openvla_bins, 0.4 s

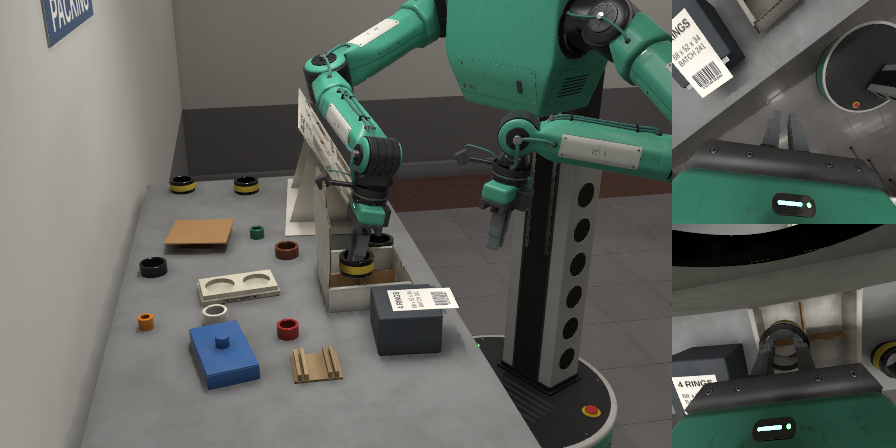R 38 67 1438, -19 92 35, -16 -38 91, 28. L 295 32 1373, -11 91 40, 59 -26 76, 12. Base. Camera 1494, -2 -93 -38

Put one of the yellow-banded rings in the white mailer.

127 128 129 128 128 128 71 128 128 128 128 128 128 28 128 128 128
